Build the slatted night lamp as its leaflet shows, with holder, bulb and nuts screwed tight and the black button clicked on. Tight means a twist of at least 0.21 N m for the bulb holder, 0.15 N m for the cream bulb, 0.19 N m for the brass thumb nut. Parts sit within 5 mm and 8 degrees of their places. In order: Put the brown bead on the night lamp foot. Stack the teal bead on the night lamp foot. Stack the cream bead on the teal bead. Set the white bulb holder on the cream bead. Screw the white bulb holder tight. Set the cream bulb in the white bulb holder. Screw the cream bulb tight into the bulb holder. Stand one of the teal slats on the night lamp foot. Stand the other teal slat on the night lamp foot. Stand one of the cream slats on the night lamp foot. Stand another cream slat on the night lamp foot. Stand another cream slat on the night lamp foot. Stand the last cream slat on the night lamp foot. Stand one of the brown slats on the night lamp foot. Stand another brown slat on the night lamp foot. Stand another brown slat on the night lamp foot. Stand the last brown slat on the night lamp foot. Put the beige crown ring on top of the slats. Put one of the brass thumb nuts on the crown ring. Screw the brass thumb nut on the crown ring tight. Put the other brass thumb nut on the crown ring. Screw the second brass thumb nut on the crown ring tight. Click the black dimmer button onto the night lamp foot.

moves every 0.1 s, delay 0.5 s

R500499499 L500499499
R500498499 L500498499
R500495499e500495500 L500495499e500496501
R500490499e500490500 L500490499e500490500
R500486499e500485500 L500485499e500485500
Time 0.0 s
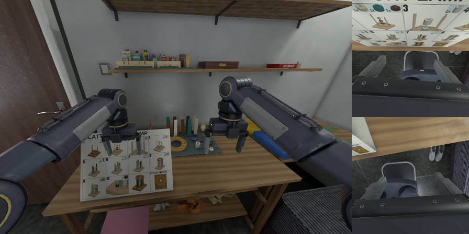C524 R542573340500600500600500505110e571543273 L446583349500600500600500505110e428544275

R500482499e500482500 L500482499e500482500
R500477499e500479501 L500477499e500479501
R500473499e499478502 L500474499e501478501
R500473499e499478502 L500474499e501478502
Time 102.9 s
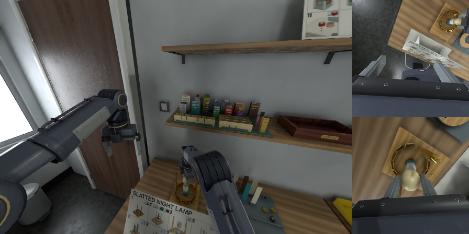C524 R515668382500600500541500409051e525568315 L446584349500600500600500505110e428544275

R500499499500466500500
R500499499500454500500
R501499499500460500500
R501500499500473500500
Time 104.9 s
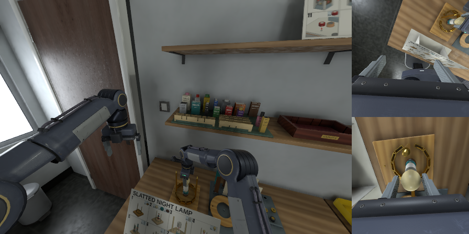C524 R515668382500600500512500599051e547570322 L446584349500600500600500505110e428544275

R500499499500466500500
R500500499
hold
hold
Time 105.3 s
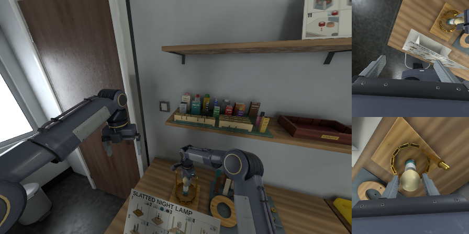C524 R515668382500600500434500575051e553573323 L446584349500600500600500505110e428544275

R500500499500500501494
hold
hold
R500500499501523500500
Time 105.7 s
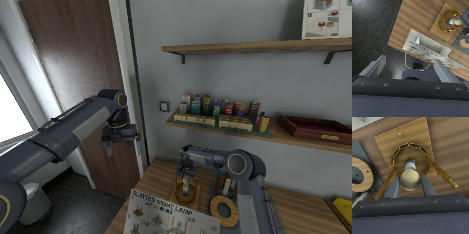C524 R515668382501600500415500552044e555574324 L446584349500600500600500505110e428544275

R500500499500546500500
R500500499500557500500
R500500499500557500500
R500500499500557500500
R500500499500557500500
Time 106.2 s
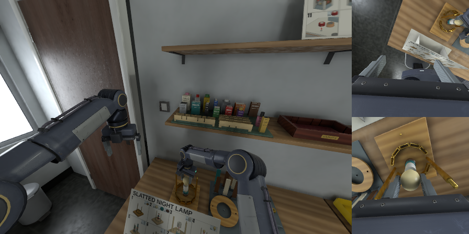C524 R515668382500600500421500561044e555574324 L446584349500600500600500505110e428544275

R500500499500557500500e481494495
R500500498500557500500
R500500498500558500500
R500500498500555500500
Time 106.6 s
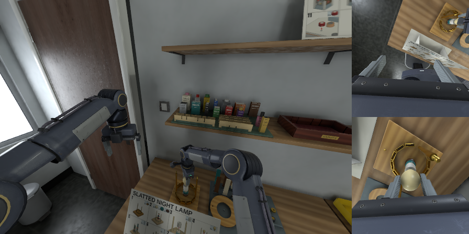C524 R515668382500600500503500600044e549571322 L446584349500600500600500505110e428544275

R500500498500541500500
R500500498500528500500
R500500498499520500500
R500500498499519500500
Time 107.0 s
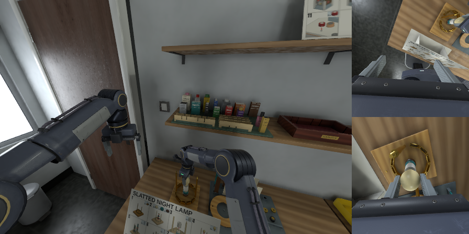C524 R515668382499600500570500572044e542568320 L446584349500600500600500505110e428544275

R500500498500519500500
R500500498500519500500
R499500498500518500500
R499500498499518500500
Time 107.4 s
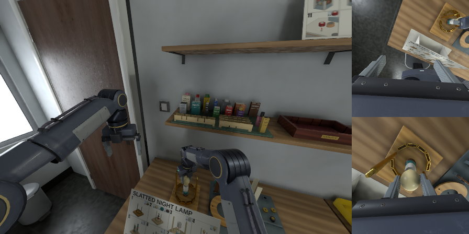C524 R515668382500600500595500532044e538568319 L446584349500600500600500505110e428544275

R499500498499519500500
R499500498500519500500
R499500498500518500500
R499500498500518500500
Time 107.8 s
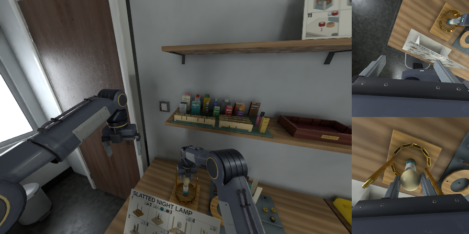C524 R515668382500600501600500504044e535567318 L446584349500600500600500505110e428544275

R499500498500519500500
R499500498500519500500
R499500498500519500500
R499500498499518500500
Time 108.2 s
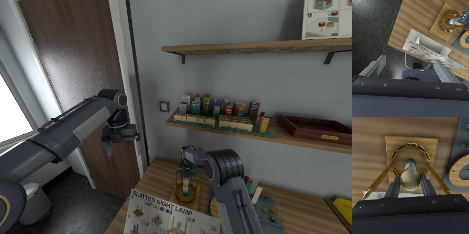C524 R515668382500600500597500477044e533567318 L446584349500600500600500505110e428544275

R499500498499518500500
R499500498500521500500
R499500498500534500500
R499500498500548500515
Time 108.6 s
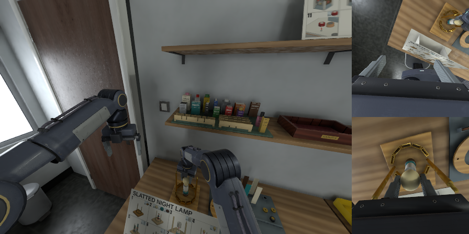C524 R515668382500600501587500451044e530567317 L446584349500600500600500505110e428544275

R499500498500555501508
R499500498500548501500
R499500498500510500500
R499500498500468500500
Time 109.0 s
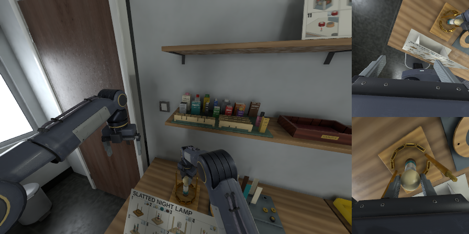C524 R515668382500600500563500422044e527568316 L446584349500600500600500505110e428544275

R501499500500447500500
R501499500500443500500
R500499499500443500500
R500499499500443500500
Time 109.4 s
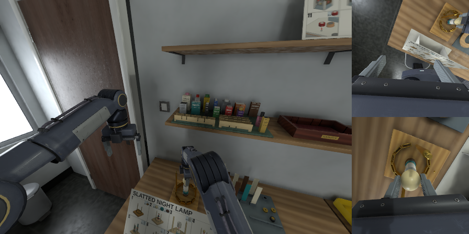C524 R515669381500600500513500401052e522568315 L446584349500600500600500505110e428544275

R500499499500442500500
R501499499500444500500
R501499499500443500500
R501499499500443500500
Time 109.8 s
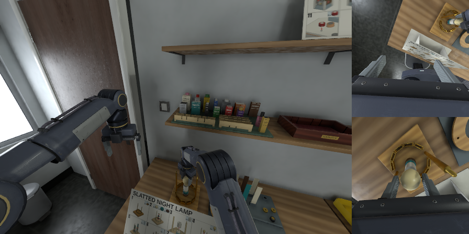C524 R515669382500600500580500440052e530567317 L446584349500600500600500505110e428544275

R500500499500443500500
R500500499500442500500
R500499499500444500500e512504504
R500499499500443500500
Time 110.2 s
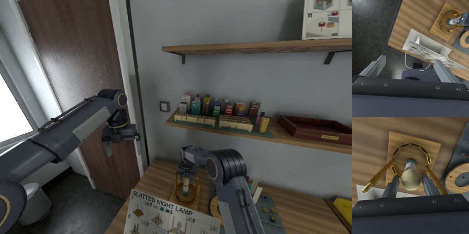C524 R515668382500600500598500520052e538568319 L446584349500600500600500505110e428544275

R500499499500443500500
R501499499500443500500
R501499499500444500500
R501500499500444500488
